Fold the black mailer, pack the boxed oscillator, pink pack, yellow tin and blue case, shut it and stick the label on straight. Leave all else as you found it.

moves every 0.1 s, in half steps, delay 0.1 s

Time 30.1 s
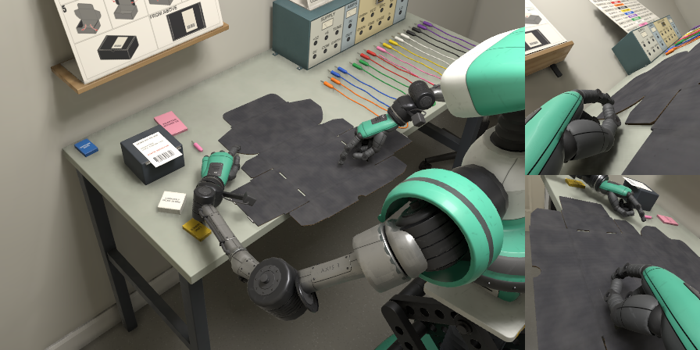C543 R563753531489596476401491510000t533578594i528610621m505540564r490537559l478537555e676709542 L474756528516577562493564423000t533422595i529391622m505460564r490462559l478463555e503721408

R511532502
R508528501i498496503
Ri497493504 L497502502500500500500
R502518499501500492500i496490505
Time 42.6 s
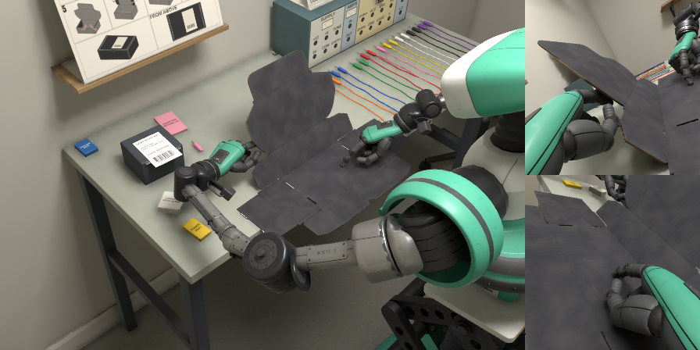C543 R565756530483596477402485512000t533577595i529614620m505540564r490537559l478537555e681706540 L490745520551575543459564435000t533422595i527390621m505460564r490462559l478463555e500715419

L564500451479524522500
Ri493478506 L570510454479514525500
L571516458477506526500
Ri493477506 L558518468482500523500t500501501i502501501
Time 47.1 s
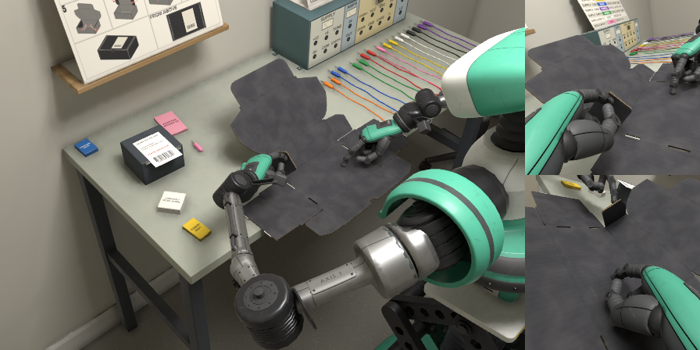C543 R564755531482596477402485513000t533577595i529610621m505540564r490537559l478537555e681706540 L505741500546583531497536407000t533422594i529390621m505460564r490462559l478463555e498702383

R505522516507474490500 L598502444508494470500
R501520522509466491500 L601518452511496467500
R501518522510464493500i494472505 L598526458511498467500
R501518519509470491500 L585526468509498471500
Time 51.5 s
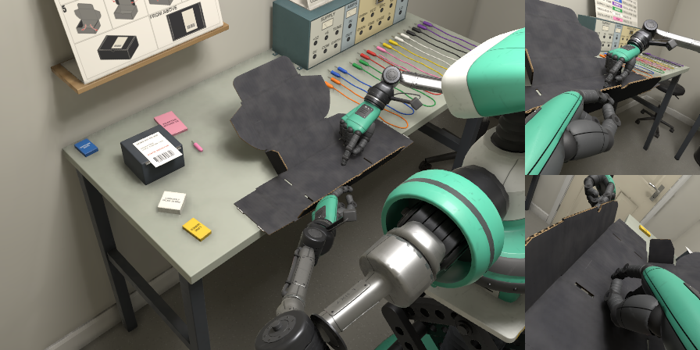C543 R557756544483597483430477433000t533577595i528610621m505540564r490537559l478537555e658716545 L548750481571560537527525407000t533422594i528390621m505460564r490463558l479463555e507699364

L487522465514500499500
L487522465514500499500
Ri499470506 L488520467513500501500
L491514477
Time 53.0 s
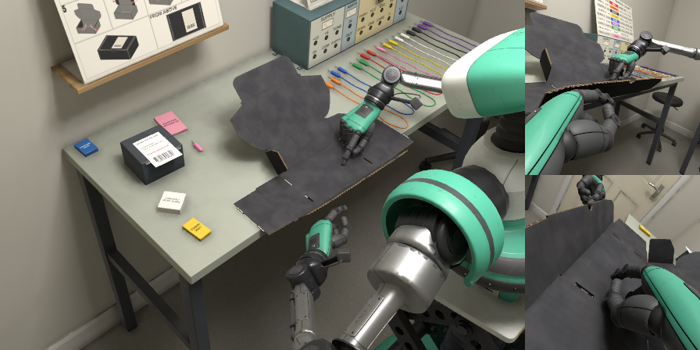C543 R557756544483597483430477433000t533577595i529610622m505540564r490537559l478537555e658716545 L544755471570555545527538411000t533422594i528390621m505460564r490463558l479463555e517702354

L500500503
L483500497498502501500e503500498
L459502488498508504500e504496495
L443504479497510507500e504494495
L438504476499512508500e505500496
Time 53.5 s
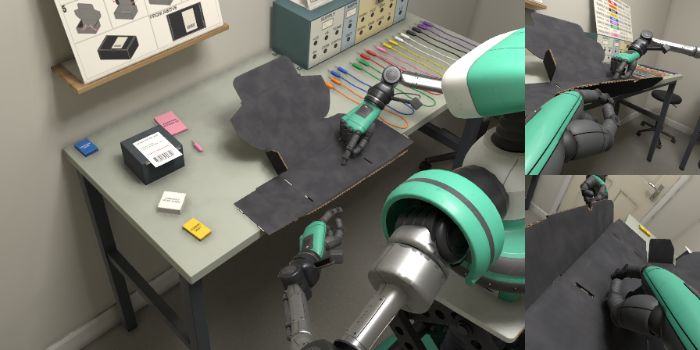C543 R558756544483597483429477433000t533577595i529610622m505540564r490537559l478537555e658716545 L539755469571557542524537410000t533422594i528390621m505460564r490463558l479463555e517702353

Ri499471505 L438504476499512508500e508508497
L438504479497512510500e509516499
L443494499496508508500e500518507
L451480531493502507500e486522522
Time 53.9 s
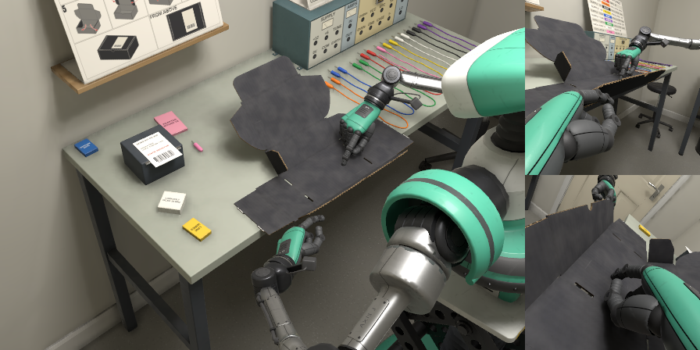C543 R557756544483597483429477433000t533577595i529610622m505540564r490537559l478537555e658716545 L526756463570562536514537408000t533422594i528390621m505460564r490463558l479463555e519703353

L462468557493506510500e470520537
Ri499472504 L474466566489514515500e463526551
L485468565487520519500i501499500e465534560
L499472560486524522500e468536565
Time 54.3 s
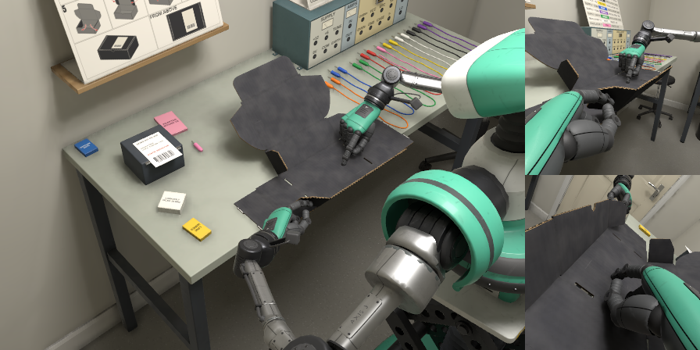C543 R557756544484597484429477433000t533577595i529610621m505540564r490537559l478537555e658716545 L520750473567569527505532405000t533422594i528392622m505460564r490463558l479463555e514707359

L515476551489526523500i501497499e468530565
Ri499471505 L530480545490528524500e471524563
L543488533492530523500e478520555
Ri499470505 L551498520496532522500i501497498
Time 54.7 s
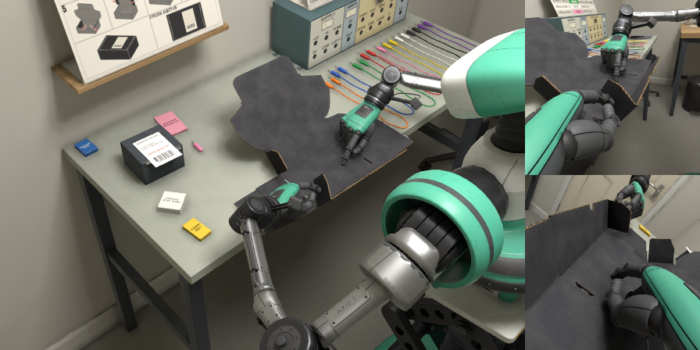C543 R557756544484597483429477433000t533577595i529610621m505540564r490537559l478537555e658716545 L523747482559581509483524404000t533422594i529391622m505460564r490463558l479463555e508714372

L552508507499528518500
L545516497499520513500
L530516493500512507500
hold
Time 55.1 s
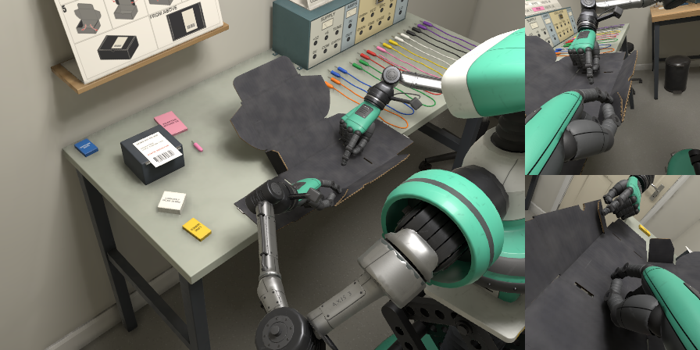C543 R557756544484597483429477433000t533577595i529610621m505540564r490537559l478537555e658716545 L532749482549587499464519409000t533422594i529388620m505460564r490463558l479463555e506717379

Ri498470506 L491492501
L465470503
L448454496498498501500i500501501
Ri498470506 L443448479500498503500
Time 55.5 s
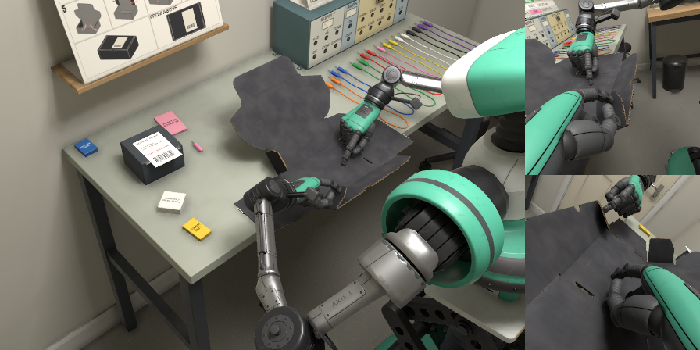C543 R558756544484597483429477433000t533577595i529610621m505540564r490537559l478537555e658716545 L529745481549587499463519409000t533422594i530388620m505460564r490463558l479463555e506716379

L453450490501494509500i499502501
L472456526502486520500
L491466559502480530500
L507476571502478533500
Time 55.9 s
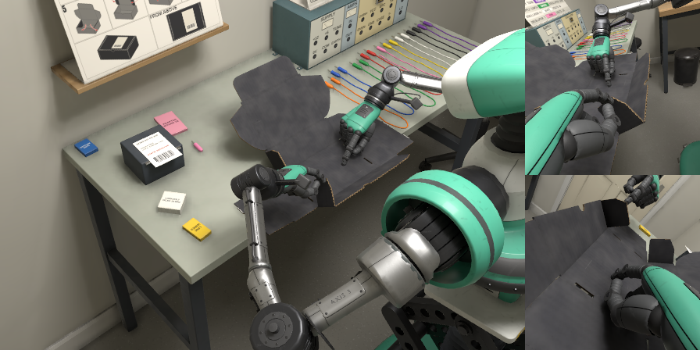C543 R558756544484597484429477433000t533577595i529610622m505540564r490537559l478537555e658716545 L521736482540592503468517407000t533422594i529390621m505460564r490463558l479463555e503711378

L519488570497480534500
L528500566493482535500
L536508563490482537500
Ri499471505 L540512562490482537500
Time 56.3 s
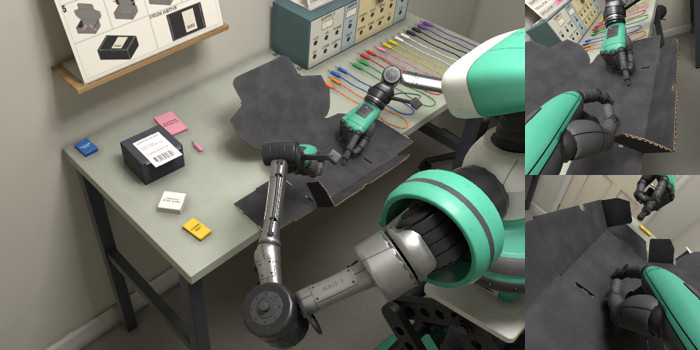C543 R558756544484597484430477433000t533577595i529610622m505540564r490537559l478537555e658716545 L524734495517598503478507403000t533422594i528390621m505460564r490463558l479463555e500713389

L537530555491486531500
L527564540492490523500
L515582524495494514500
L507574510
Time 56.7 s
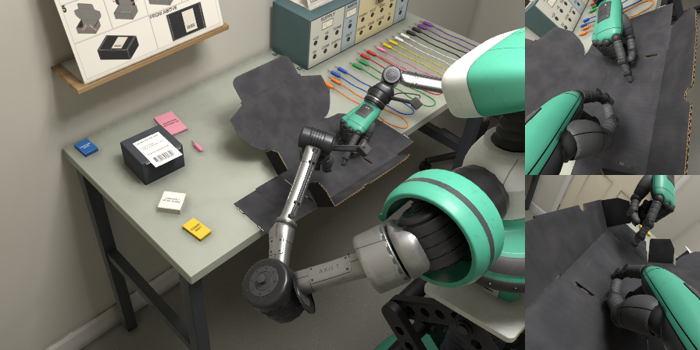C543 R558756544483597483430477433000t533577595i529610621m505540564r490537559l478537555e658716545 L530743505498600497487497401000t533422594i528390621m505460564r490463558l479463555e500718405

Re496510495 L501550502
Re492526486 L500524500501500502500
Re489538478
Re486544473
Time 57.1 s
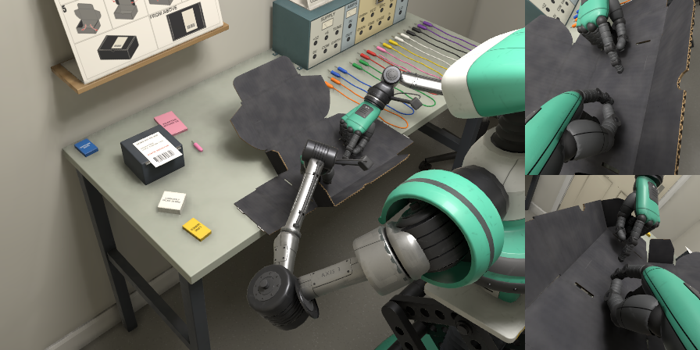C543 R558756544483597484430477433000t533577595i529610621m505540564r490537559l478537555e658718543 L530751505496600497487497401000t533422594i529390621m505460564r490463558l479463555e503721404

Re483546473
R507530503e482544471 L500504503i500501501e496496501
R507518503e484528482 L499514498
R506502505 L499528496
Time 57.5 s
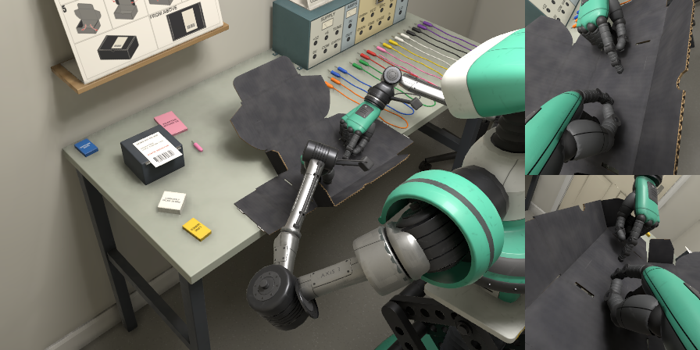C543 R558756544483597483430476433000t533577595i529610621m505540564r490537559l478537555e655727538 L530751505496600498487497401000t533422594i528390621m505460564r490463558l479463555e502721404

R505488506i498472504 L498530494
R503478508 L500528497
R515474507498506497500i497481501 Li501504502
R531468505486518501500i499492500
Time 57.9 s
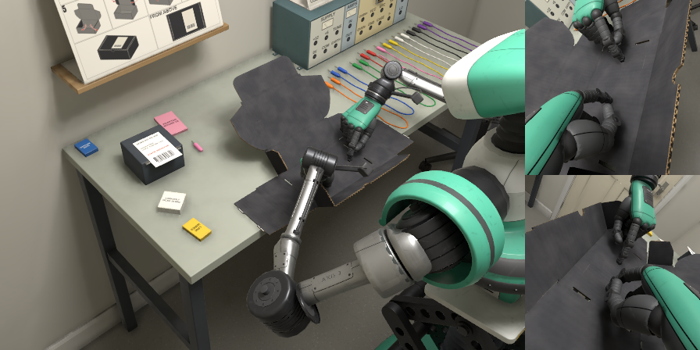C543 R558752544487598486429481432000t533577595i527585626m505540564r490537559l478537555e653727538 L530752504496600502487502401000t533422594i528387620m505460564r490463558l479463555e502721401

R544466500476524505500i501514499 Li501505502
R548468495472526506500i501520498 Li501504502
R552474490467524506500i501519497
R555478484466522505500i500512497 Li501505502
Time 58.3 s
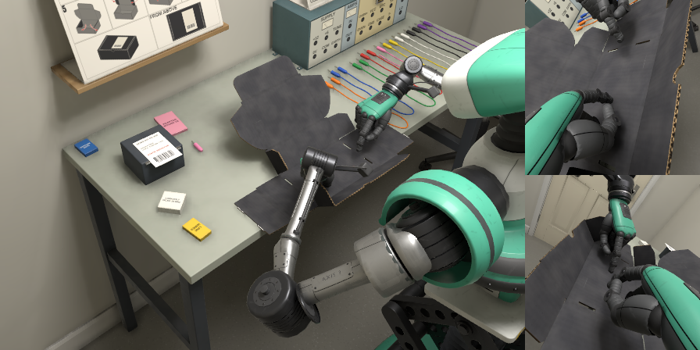C543 R567745543480594473420469449000t533577595i528598625m505540564r490537559l478537555e664726536 L530752504497600502487502401000t533422594i529387620m505460564r490463558l479463555e503721400

R560482481465520503500i501509497
R561482478465518503500 Li501506502
R562484477464518504500
R561488475464518504500 Li501507502
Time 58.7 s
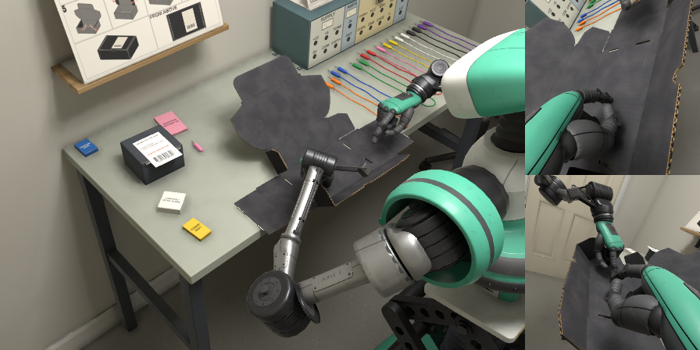C543 R579740538472585455416456469000t533577595i529609621m505540564r490537559l478537555e679725529 L530752505497600502487502401000t533422594i529387620m505460564r490463558l479463555e503721400

R565498470462518503500e559512425 Li501508502
R569508462464518501500e552520408 Li501510503
R574520456464516501500e551518396 L500522497
R575528450463516500500 Li500509503
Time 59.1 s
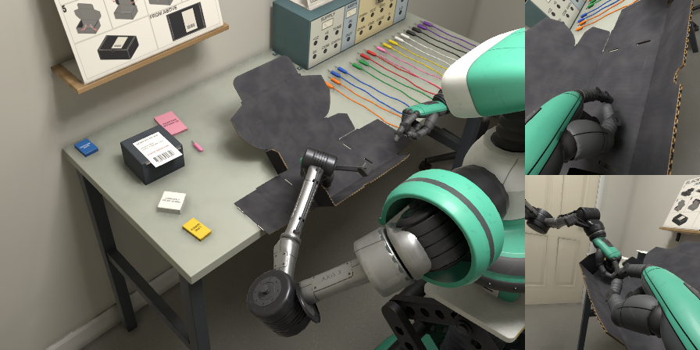C543 R592739530463571440414449492000t533577595i529609621m505540564r490537559l478537555e692727514 L530752505497600502487502401000t533422594i529387620m505460564r490463558l479463555e503721400

R571540451464518499500
R566552455468520496500 Li500510503
R545574467476522490500
R522594479485524483500
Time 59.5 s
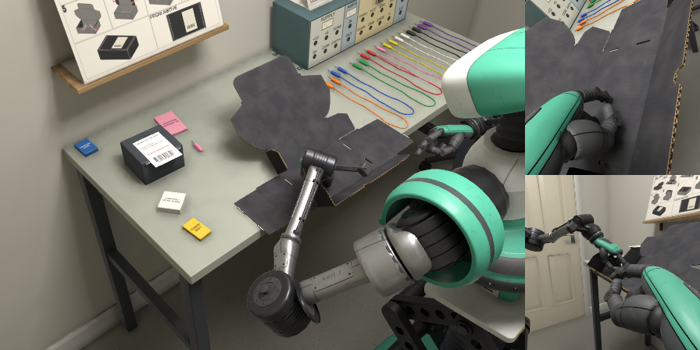C543 R606747520455557431414451516000t533577595i529609621m505540564r490537559l478537555e701728491 L530753505497600502488502401000t533422594i529387619m505460564r490463558l479463555e503721400

R503576490495518486500 Li500511504
R499536498e503496490
Re504496505 Li500511505
Li500512505
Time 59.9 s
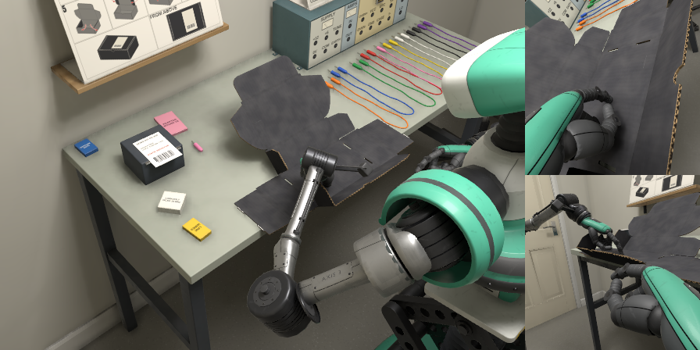C543 R607759518452557434413458527000t533577595i529609621m505540564r490537559l478537555e702728482 L530753505497600502488502401000t533422594i529387619m505460564r490463558l479463555e503721400

Li500513505
Li500516505
Li500516506
R498502504 Li500517506
hold
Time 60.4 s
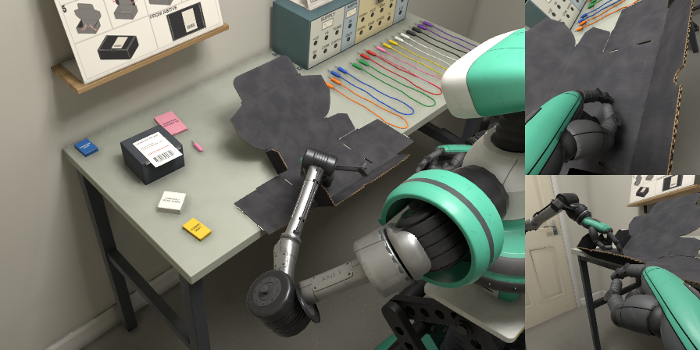C543 R607759518452557434413458526000t533577595i529609621m505540564r490537559l478537555e702727483 L530752505497600503488502401000t533422594i529388621m505460564r490463558l479463555e503721400

Li500515505
hold
Li500514504
hold
R493500510500502497500
R474500529503510490500 Li500515504
R456492545505514486500 Li500516504
